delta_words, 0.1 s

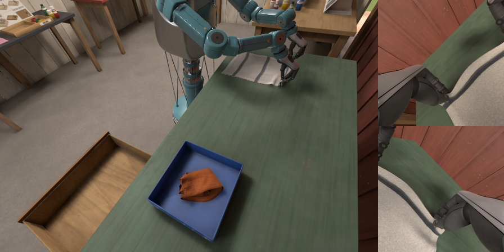R 444 601 767, -4 100 2, 87 4 -48, 0, tips 15 38 125, 21 53 126, 4 51 125. L 557 600 956, 0 100 0, -86 0 51, 0, tips 15 -36 126, 22 -52 126, 4 -52 126. Base. Camera 1437, -8 77 63, 99 10 0

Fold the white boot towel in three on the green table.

R left 3 up 11 away 3t502520492i499487495m500495497 L left 4 up 11 away 2 close 1t502479493i497514494m500506497 B500500500
